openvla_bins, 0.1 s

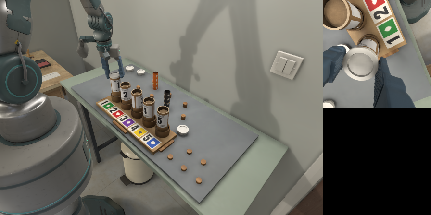R -248 -154 958, -2 77 64, -100 -2 -1, 50. Base. Camera 667, 3 -77 -63

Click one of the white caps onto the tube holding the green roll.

128 129 129 129 128 128 119 128 128 128
